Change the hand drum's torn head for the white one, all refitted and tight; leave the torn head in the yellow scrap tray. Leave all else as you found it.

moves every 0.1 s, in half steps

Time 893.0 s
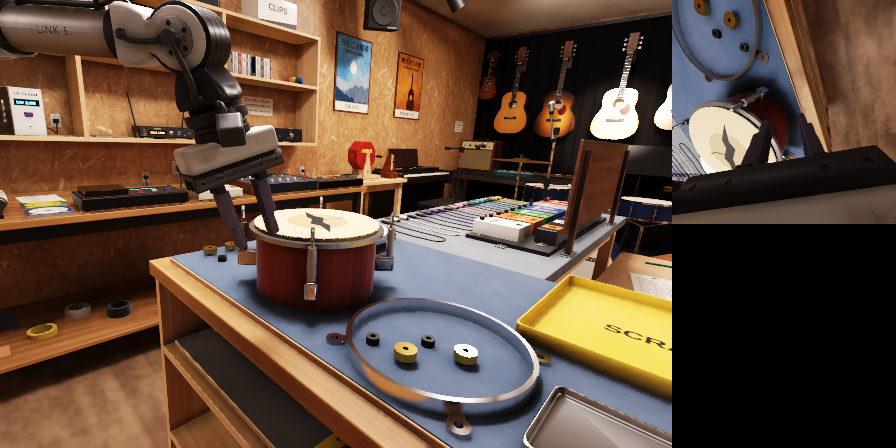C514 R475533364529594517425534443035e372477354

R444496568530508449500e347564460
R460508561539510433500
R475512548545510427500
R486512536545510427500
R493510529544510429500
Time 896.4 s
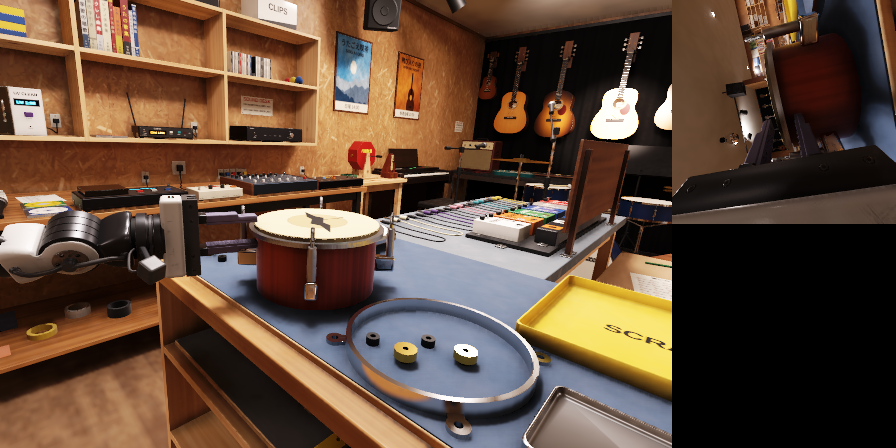C514 R471538386591500542500600500030e336550325

hold
R496500499
R496500499500500500470
hold
hold
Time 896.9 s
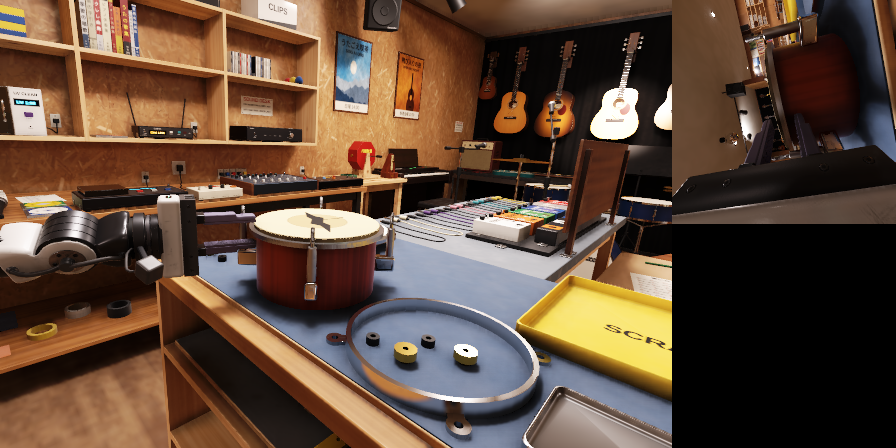C514 R471538386591500542500600500030e336549324

hold
hold
hold
hold
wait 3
R499490499
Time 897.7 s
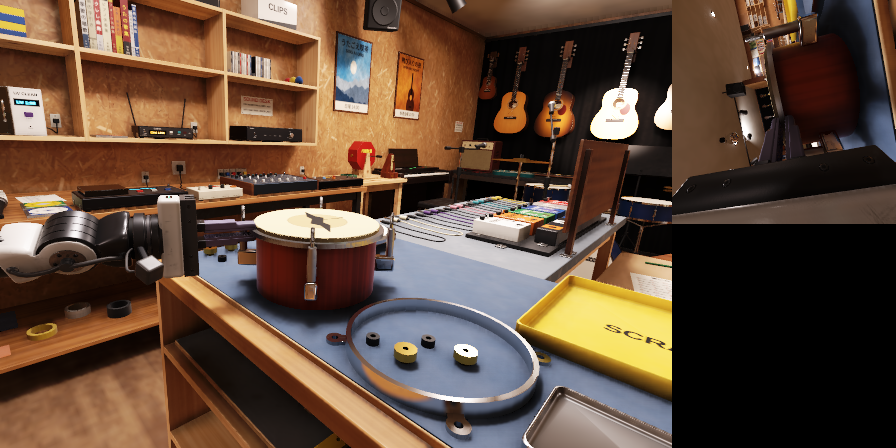C514 R471538386591500542500600500006e336549324

R499480499
R500472500
R501464499
R501450499
R507440495
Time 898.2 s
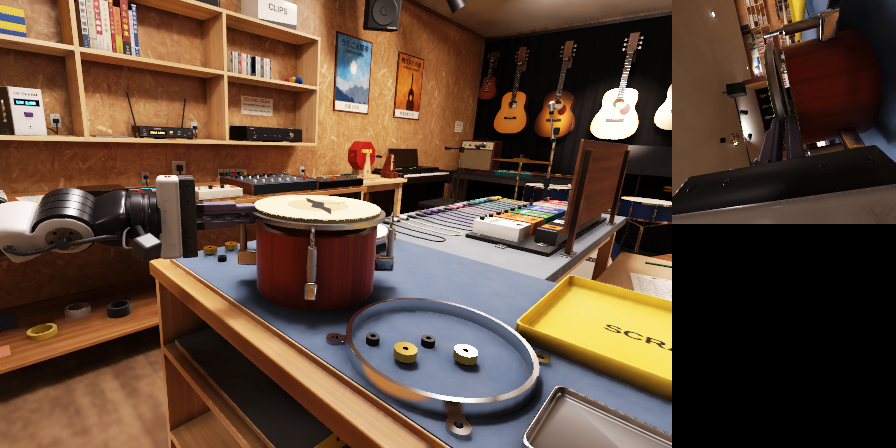C514 R471529386591501542499600500006e335546327

R533452476500502497500e525504523
R562470453501504499500e553536525
R582486440501506499500e577558522
R589494435501506499500e590562520
R590498434501506499500e594558516
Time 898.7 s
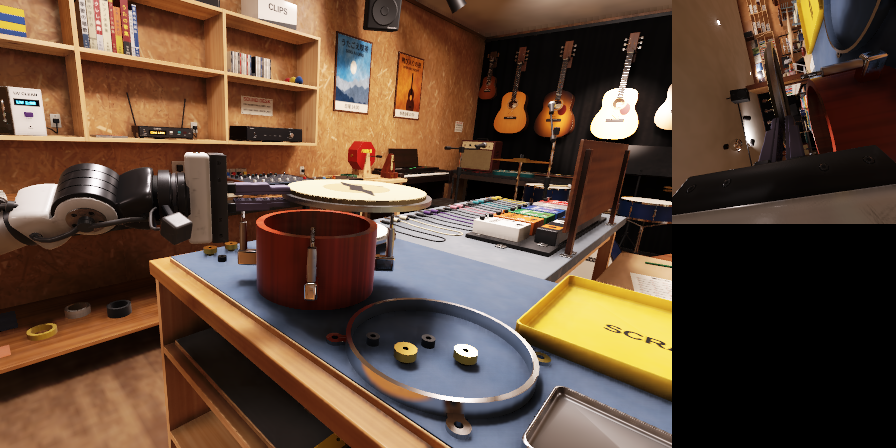C514 R488522374592500539500600500006e351554334

R592498432500506497500e595550514
R592498432500506497500e598540514
R592500435501506499500e600532513
R597502445501506501500e601520514
R600506453500506503500e601506514
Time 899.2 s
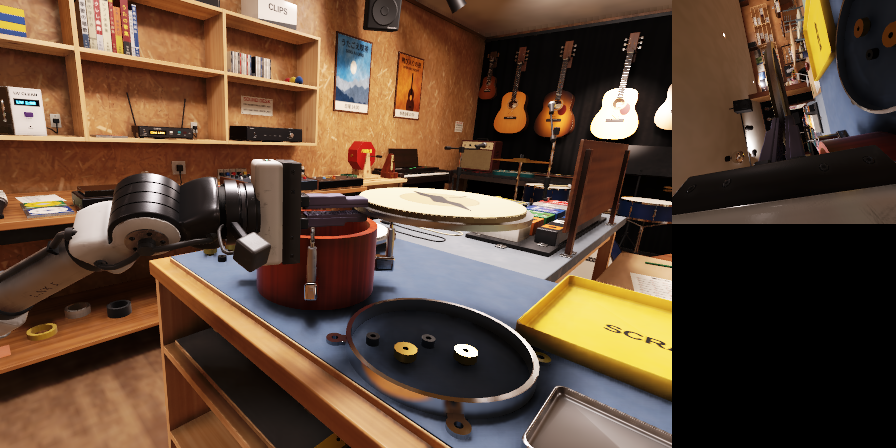C514 R513522357594500534500600500006e378563338

R603510464500506503500e598494517
R606512475499506504500e597484518
R610516489497506506500e594472521
R609518499498506509500
R608520507498504509500
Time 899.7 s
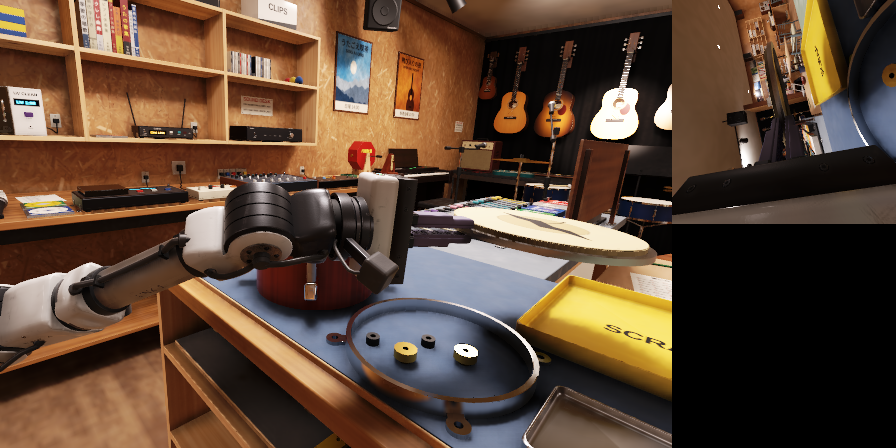C514 R543526351596507529493600498006e404558343

R608522512498504509500e586452513
R608522515498506509500
R607520516498506509500
R607520514498504509500
R604520514499504510500e589432492
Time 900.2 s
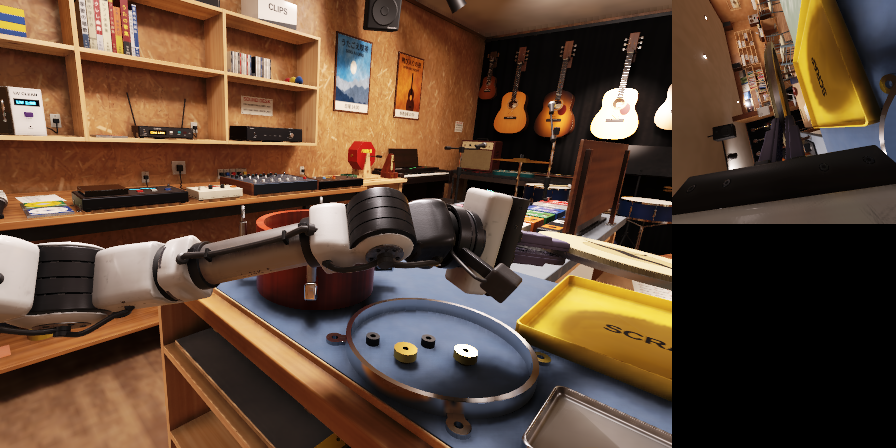C514 R573533354596516524484599496006e429544344

R587516515498504509500
R566510514497502506500
R534506510
R510500507
hold
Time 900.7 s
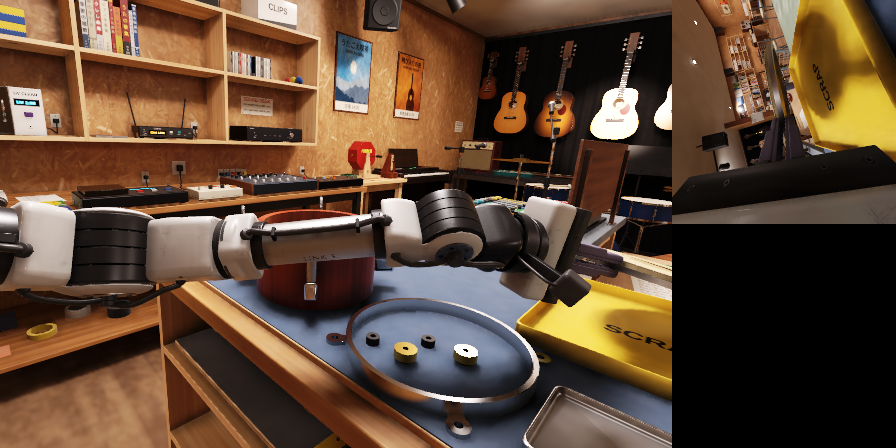C514 R588536356595522522479598495006e442534341

hold
hold
hold
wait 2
R500516494499502507500
R501534487496504516500
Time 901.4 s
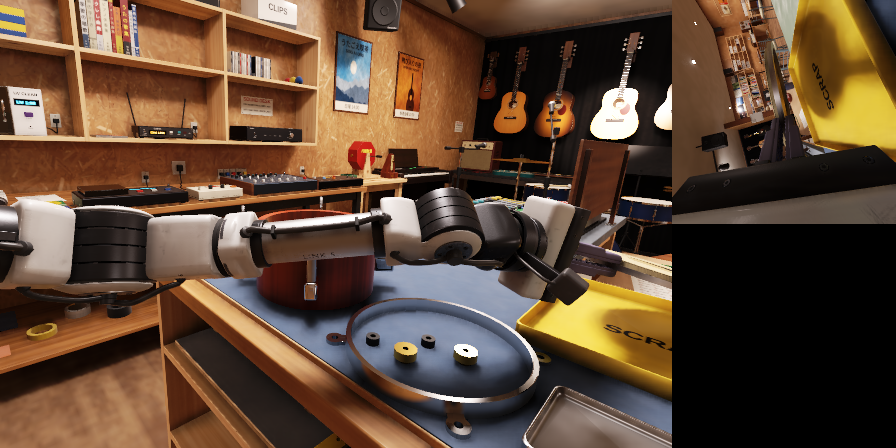C514 R588537355595524521477597495006e442533342

R501538487498502514500
R500536492498502511510
R498528496496502513503e504480504
R499518499498500517513
R497520500495500526500
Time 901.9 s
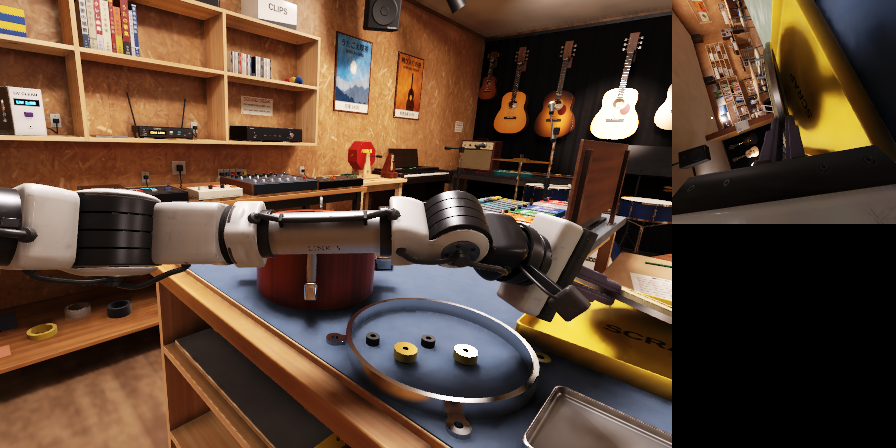C514 R587545354591537519463593493006e444528342

R499528501493500531519
R500524503493498534500
R500524500495500536520
R499526499494500533500
R500530500493500531500
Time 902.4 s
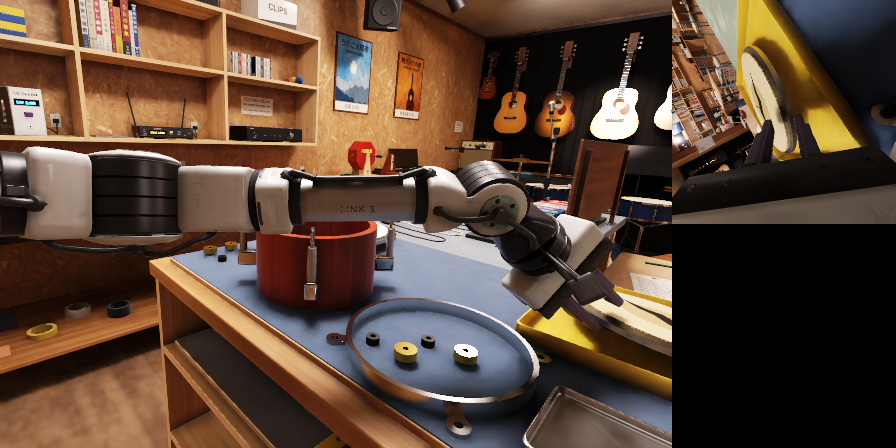C514 R587553354575564515437577487029e453518338

R501528501494500527500
R500522500497500521500
R496508499499500513500
R490496496499500507503
R486492498
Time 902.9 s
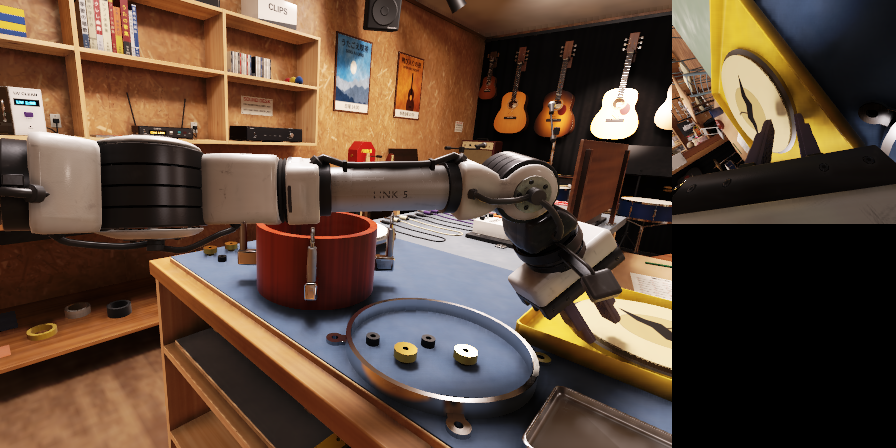C514 R586557353563577513425564485029e460514332

R486490498e484492518
R490494499e488494513
Re496498504
hold
hold
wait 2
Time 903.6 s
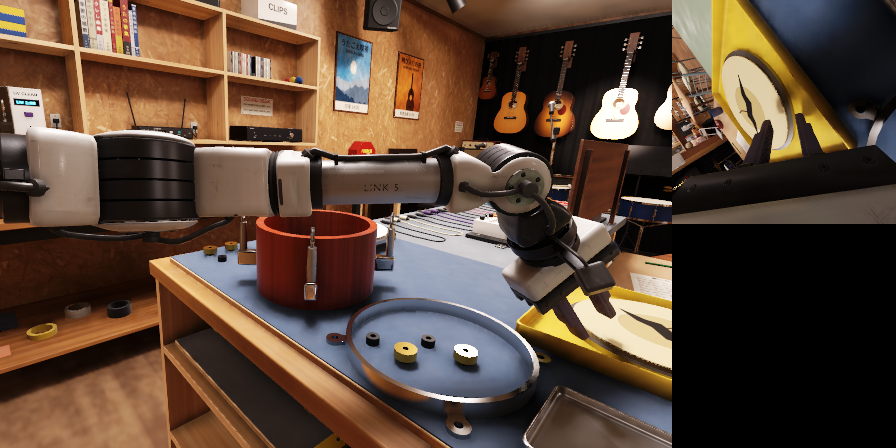C514 R584555353563577513425564485032e458513334

R497474500
R490446502
R481422512501498499500
R470414527e472458528
R463408537500498497500e466456531
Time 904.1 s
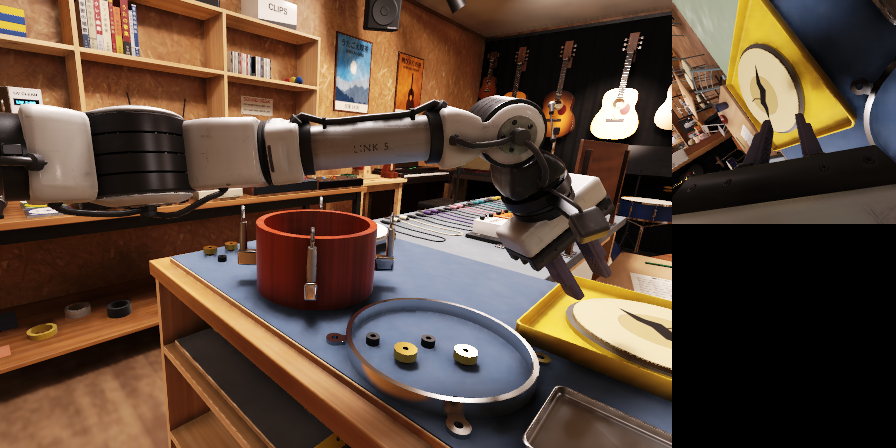C514 R580540356563576514425565485032e454507338

R457410544500498497500e460462532
R447418555501498496500e449466538
R439434564503496494500e440474542
R431456572501496493500
R424478577501496493500
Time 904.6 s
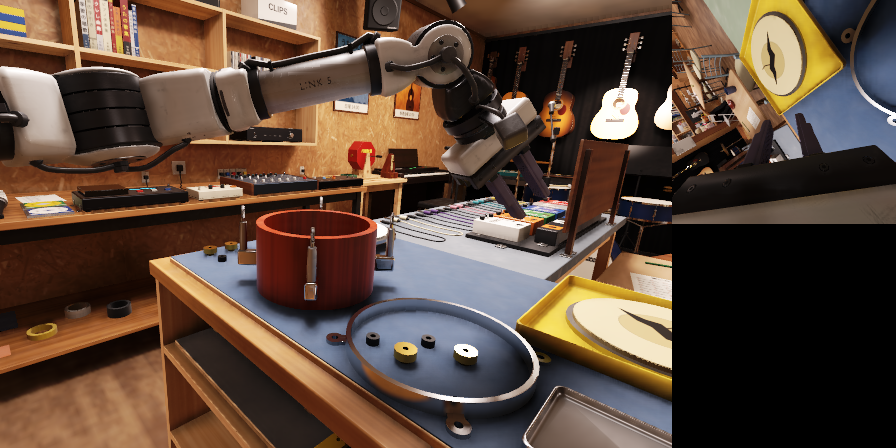C514 R565520371567573517429569483032e439499349

R421490580503494494500e418516539
R420496579504494493500e418514536
R420498579502494491500e422516532
R420498581502494491500e425518526
R419502580501494493500e427520520
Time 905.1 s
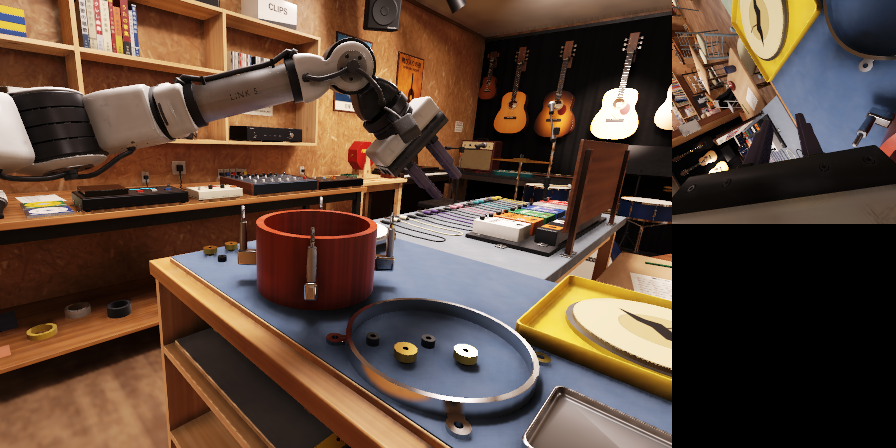C514 R543519393571567522436574481032e417504358

R420498579501496493500e430522514
R420498579502496491500e437520513
R421498580502494491500e438516508
R420500581504494493500
R419498580504494493500
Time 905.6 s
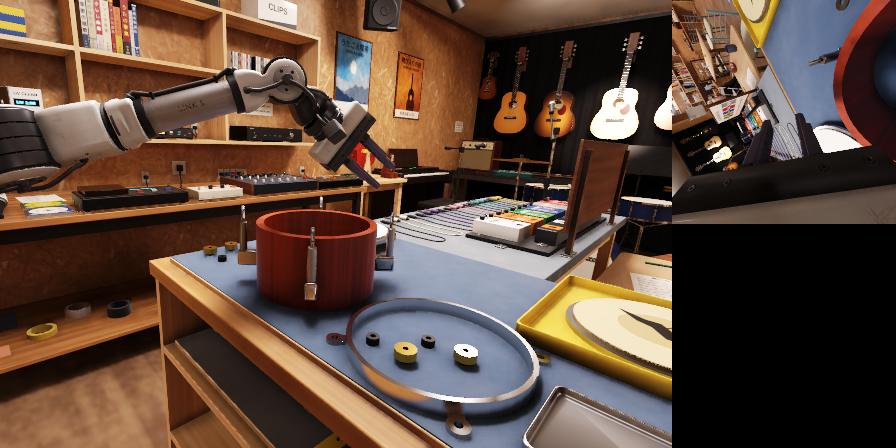C514 R521518414574561527442579480032e399509361

R419504580501494493500e452524499
R420510579501494493500e457520499
R423524576503496494500e460526496
R427538574503496494500e467532494
R431554570501496496500e474536493
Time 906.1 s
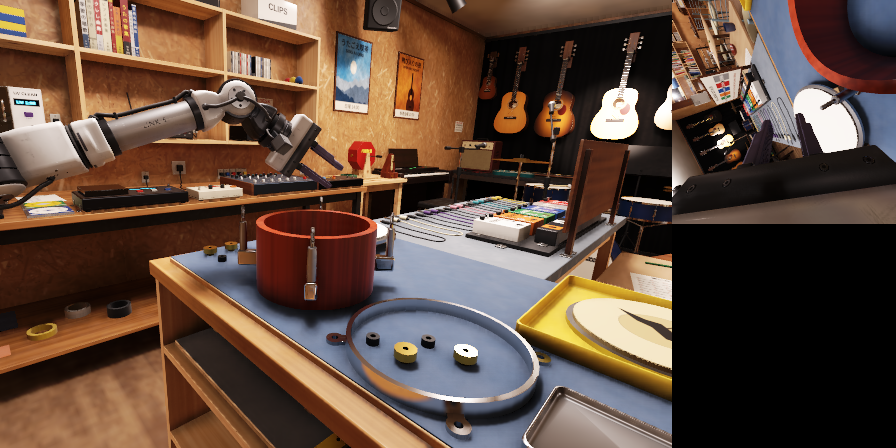C514 R499523435577556532448583479032e388517360

R436566564501496496497e480538492
R439572561501498496497e487540491
R443570556501498499500e497532494
R453560546501498499500
R466544534
